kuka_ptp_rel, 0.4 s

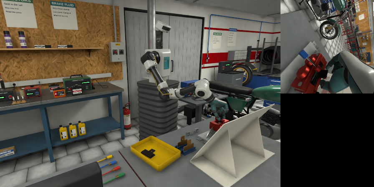R joints 32 3 84 32 -81 -79, 614 -179 121, 44 -13 -89, 28 96 0, 20, tips 15 23 124, 15 71 125, 7 44 74, -10 40 66, -21 39 60. Torso joints 452. Base. Camera 892 -1189 533, -68 69 -25, 72 69 -3

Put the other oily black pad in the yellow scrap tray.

PTP_REL {A1 0.01, A2 -0.03, A3 -0.19, A4 -0.02, A5 0.14, A6 -0.09}
GRIP(0.0)
SET_thumb({thumb_x 0.9, thumb_y 9.3, thumb_z -3.7})
SET_index({index_x 1.1, index_y -9.4, index_z -3.7})
SET_middle({middle_x 0.0, middle_y -0.2, middle_z -2.8})
SET_ring({ring_x 0.0, ring_y 0.0, ring_z -2.7})
SET_little({little_x 0.3, little_y -0.1, little_z -2.5})
